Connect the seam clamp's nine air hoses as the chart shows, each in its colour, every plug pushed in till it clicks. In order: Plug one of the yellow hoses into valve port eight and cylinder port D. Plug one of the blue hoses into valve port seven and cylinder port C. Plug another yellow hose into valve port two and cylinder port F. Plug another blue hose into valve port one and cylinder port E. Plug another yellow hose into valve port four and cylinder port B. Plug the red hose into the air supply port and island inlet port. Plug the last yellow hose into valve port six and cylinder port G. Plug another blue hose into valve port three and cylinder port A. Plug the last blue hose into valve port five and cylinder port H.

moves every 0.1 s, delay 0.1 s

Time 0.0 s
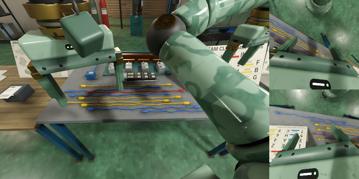C543 R586548327501600500408501462110e519520313 L478544289500600499408499462110e414492254 E477543

hold
R500497499 L500497499
R500491498e501492498 L501491498e502488495
R501483498e502485496 L501483498e504479492
R501476498501500500500e503480494 L501476498501500500500e505475491
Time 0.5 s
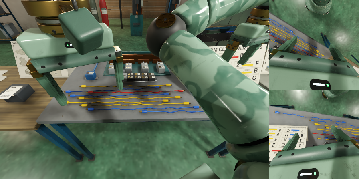C543 R586548327501600500408501462110e519521313 L478544289500600499408499462110e415492254 E477543

R501474498e503478494 L501473498e503479494
R500475500e503478494 L500475500e503481496
R500479500e502480495 L499479500e503481496
R500481500e502482495 L500481500e504478494
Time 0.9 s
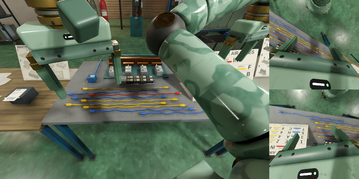C543 R584546330501600501408501462110e519520315 L477542292500600500408500461110e415491254 E477543

R500480500e502481495 L500480499e504479495
R500480500e502482496 L500480499e503480496
R499480500e502482496 L500480500e503479496
R499481500e501483496 L500482501e504477495
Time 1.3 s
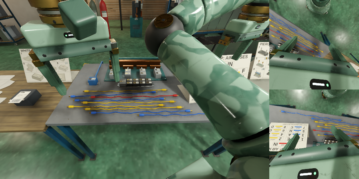C543 R583547333501600501408501462110e519521315 L475542295500600500408500462110e415491255 E477543

R500486500e501486497 L500486501e503480497
R500493500499500500500e501493499 L500492500e501489500
L500498500499500500500e500497501
hold
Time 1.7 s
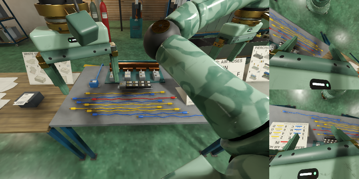C543 R582549336501600500408501462110e518523317 L474545298500600500408499461110e415491256 E477543

hold
hold
hold
R501499499
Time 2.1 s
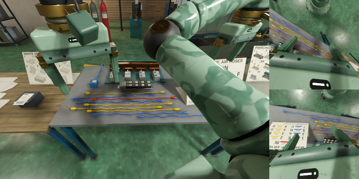C543 R582549336501600500408501462110e518523316 L474545298500600499408499461110e415491256 E477543

R503499499500500498500
R507499498499500496500
R512498496498499494500
R516497495498499492500
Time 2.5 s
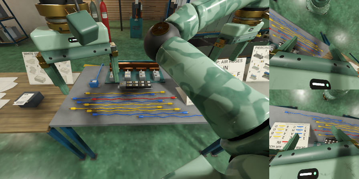C543 R584549335505600499408504462110e519524317 L474545298500600499408499461110e415491256 E477543

R520496494497499489500
R524494492495499486500
R527491491494498483500
R529487490493498481500
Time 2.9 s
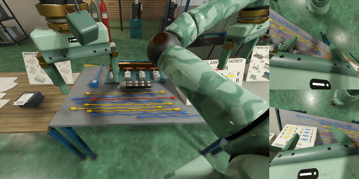C543 R593547332522597493410518460110e521530319 L474545298500600499408499461110e415491256 E477543

R530482489492498478500
R531477489491497475500e511529506
R530471489489497473500
R527465490487497470500
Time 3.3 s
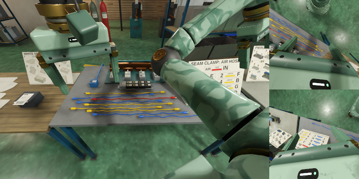C543 R604540329549586485420538454110e526541322 L474545298500600499408499461110e415491256 E477543

R522458492486497467500
R517452494485498465500e528543502
R510447495485499462500e536545500
R500443497485500459500e544545497
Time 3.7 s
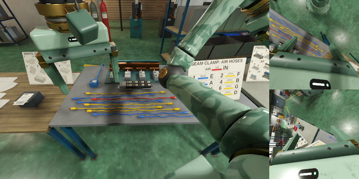C543 R614519325586543472449561439110e535556324 L474545298500600499408499461110e415490256 E477543

R489442500486501458500e551543493
R478446504487500457500e558538489
R467453509486499457500e562533485
R455462516485498457500e564526481
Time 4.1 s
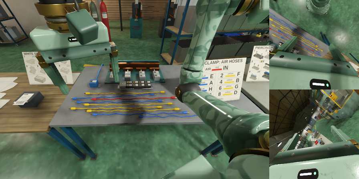C543 R607496326593479469490566425110e555574321 L474545298500600499408499461110e415490256 E477543

R444474524483496457500e566518476
R434489531480494456500e567511472
R426508538477493455500e566503469
R422530543473492454500e565495466
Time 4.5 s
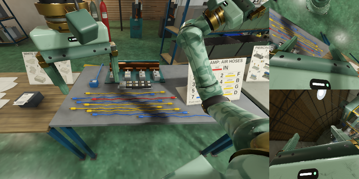C543 R581488338561422489530536412110e582582312 L474545298500600499408499461110e415490256 E477543

R423555544469491454500e563485465
R426581541465492452500e559475465
R427606533463497446500e553466467
R430614518468504439500
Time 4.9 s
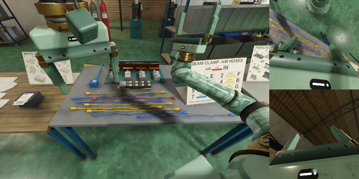C543 R549516356496407537541465416110e608577297 L474544298500600499408499461110e415490256 E477543

R437597503482508438500
R443568494498508443500
R448546491510506448500
R452534489518504452500e498501503
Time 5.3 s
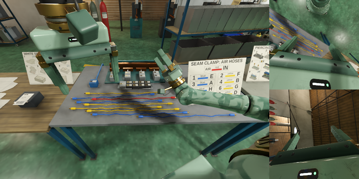C543 R523554357437447557484437424110e618567291 L474545298500600499408499461110e415491256 E477543

R457528489523502454500e495504505
R463526489526500456500e494504506
R468526489528498458500e494503507
R474528490528496459500e493503508
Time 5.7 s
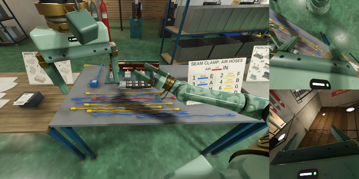C543 R505567353413480545456489411110e616569293 L474545298499600499408499461110e415490256 E477543

R480529491529494460500e492503508
R486528492529493461500e492502508
R491527492529491463500e492502508
R497527496528490464500e492503508
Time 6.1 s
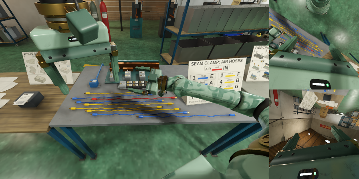C543 R498580349408515536476549416110e613571296 L474545298499600499408499461110e415490256 E477543

R501525497527488465500e492503508
R506523499526487466500e492502508
R510521500525487467500e492502507
R512518501523486469500e492502507
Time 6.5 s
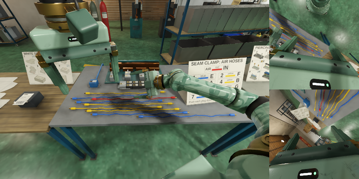C543 R499590348416543532518578440110e610572299 L474544298500600499408499461110e415490256 E477543

R514515503522485470500e492502507
R517512505520485471500e492501507
R518509506518486473500e493501507
R518507506517486475500e493501506
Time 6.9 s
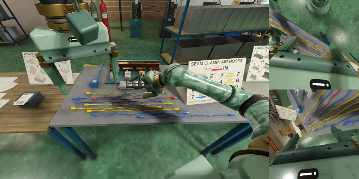C543 R505597350433567534562574476110e606573302 L474545298500600499408499461110e415491256 E477543

R518504507516487476500e493501506
R518501507514488477500e493500506
R518499507512488478500e494501505
R517498507511489480500e494500505
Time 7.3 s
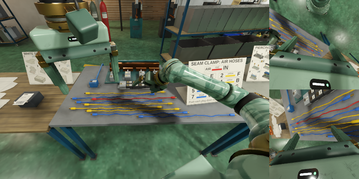C543 R514598353455580540589545510110e603573304 L474544298500600499408499461110e415490256 E477543

R515497507510490482500e495500504
R514497506508491484500e495500504
R513496505507492486500e496500503
R511496505506494488500e496500503
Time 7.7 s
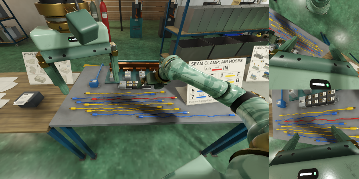C543 R520597356469584545594518529110e601573306 L474545298500600499408499461110e415490256 E477543

R508496504505495490500e496499503
R507497503504496491500e498500502
R505497502503497494500e498500502
R503498501501498496500e498500501
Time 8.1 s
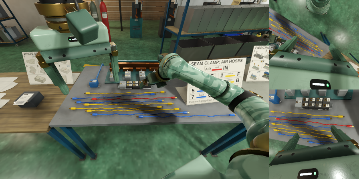C543 R524596358478584550593502537110e600573307 L474545298500600499408499461110e415490256 E477543

hold
R501499500
hold
R500499500
hold
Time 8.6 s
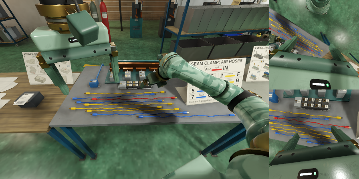C543 R524596358479584550592500538110e600573307 L474545298500600499408499461110e415491256 E477543

E509503
E532512
E561523
E581531
E579530
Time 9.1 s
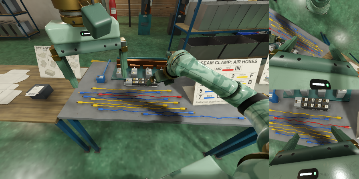C546 R538595356485584552596500528110e608572297 L482544301499600499404499472110e419490266 E484545

E556521
hold
hold
hold
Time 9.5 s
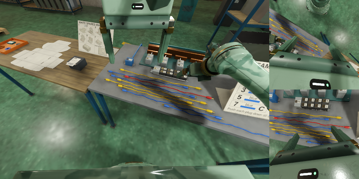C552 R572592342500584554600500501110e623570266 L503542304499600499400499499110e432487288 E499551

hold
hold
hold
R497497498500504500460 L493501501500504500460
R494494496498509500460 L484504503499509500460
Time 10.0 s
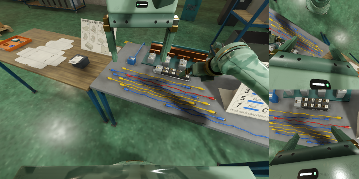C552 R573592341501584554600500499110e623570265 L504542304499600499400499501110e433487289 E500552

R489490493496515501460 L472508507498515500460
R484486490495521501479 L461510510497521501485
R482483489494524501500 L455512511496524501500
R481481488494526502500 L454513511496526502500
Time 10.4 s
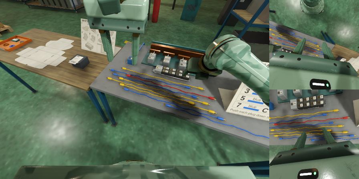C552 R568588337512587548596501474056e619567273 L490545308498600496403499526056e423493291 E500552

R481481488495526502500 L454513511496526502500
R481481488495526502500 L453512511496526503500
R480481487494527503500e484443525 L452513512497526504500
R480481486494527504500 L453513512498526504500
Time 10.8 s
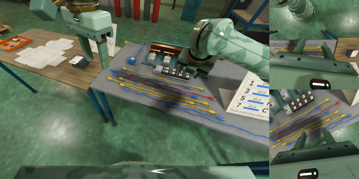C552 R560580333526590534579500439056e612550287 L470551313493599491421500561056e408503292 E500552

R481480486495527505500 L453513512498526504500
R480480487496526505500 L453512512498526504500
R479481487497526505500 L453512512498526505500e478508487
R479483488497525505500 L453512513498526505500e480501484
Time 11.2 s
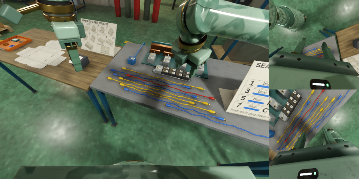C552 R552571327530594517549500413056e605528293 L450556318486599492450500587056e396512289 E500552

R482484489497522505500 L453512513499526505500e479504483
R486487491498518505500 L454512512499525505500e479512485
R490491494499512503500 L460510511500522505500e482515488
R494495496500508502500 L467508510500518504500e485513489
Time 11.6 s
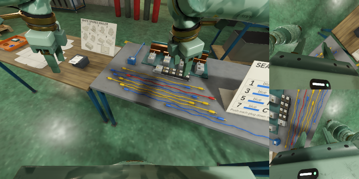C552 R545565323527596506520500402056e598517295 L431562323477597496485500599056e387515282 E500552

R497497498 L477505507500513503500e491506492
L487503504501508502500e494503494
L495500502
L498500500
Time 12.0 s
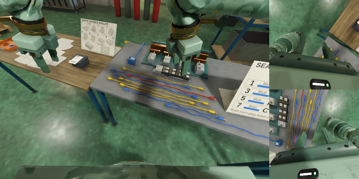C552 R544564323527596505516501401056e597515295 L422564326474597501503500600056e382519278 E500552

hold
hold
hold
B502499498
B506498495
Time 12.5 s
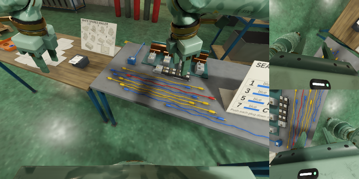C552 R544564323526596505516501401056e597515295 L422564326474597501502500600056e382519278 E500552

B510497492
L501500501 B514496489
B518495486
B521494483
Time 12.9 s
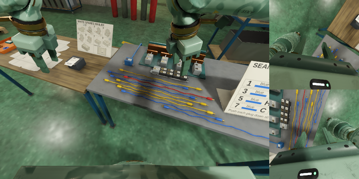C552 R544564323527596505516501401056e596515294 L422564326474597501502499600056e381519276 E500552

B523494481
B524493480
B526492479
B526492479
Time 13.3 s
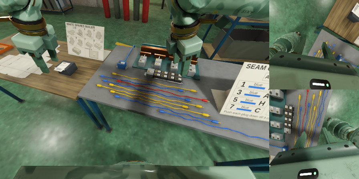C552 R544564323527596505516501401056e596515294 L422564326474597501502500600056e381519275 E500552

B525493479
B524493480
B522494482
B519494485
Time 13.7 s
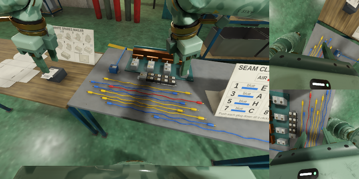C552 R544564323526596505516501401056e596515294 L422564326474596501502500600056e381519276 E500552

B516495487
B512497490
B508498493
B504499497
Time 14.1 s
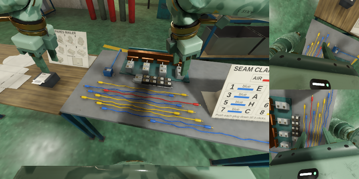C552 R544564323526596505516500401056e596515294 L422564326474596501502500600056e381519277 E500552

B503499498
B505499496
B509499493
B513499489
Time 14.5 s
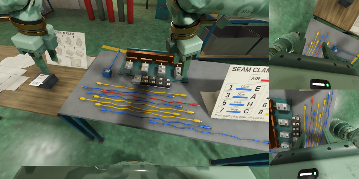C552 R544564323526596505516501401056e597515295 L422564326474597501502499600056e382519277 E500552

B517499486
B520498484
B522498482
B524498480
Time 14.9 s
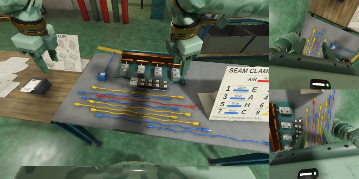C552 R544564323527596505516501401056e597515294 L422564326474597501502499600056e381519276 E500552

B525497479
B526497478
B526497479
B524497480
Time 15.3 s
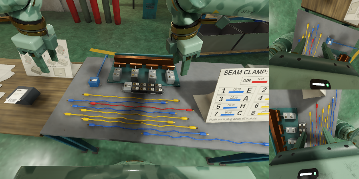C552 R544564323526596505516501401056e596515294 L422564326474596501502500600056e381519275 E500552

B522498482
B520498484
B517498486
B513499489
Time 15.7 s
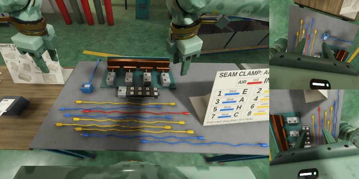C552 R544564323526596505516501401056e597515294 L422564326474596501502500600056e381519276 E500552

B509499493
B505499496
hold
hold
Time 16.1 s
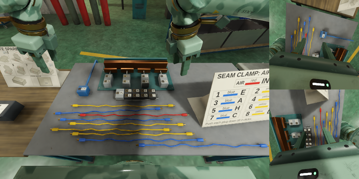C552 R544564323526596505516500401056e597515294 L422564326474596501502500600056e382519277 E500552

hold
hold
R500501500 L500501500
R501509500500500497500 L499509500500500503500
R502520500501500493500 L498520500500500507500
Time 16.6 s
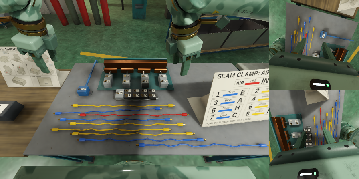C552 R544564323526596505516501401056e597515295 L422564326474596501502500600056e382519278 E500552

R502537502502500488500 L497537500500500512500
R503551503503500484500 L496551501500499516500
R504560503503500481500e471530518 L496559501500499519500
R504562503503500480500 L496562501501500520500
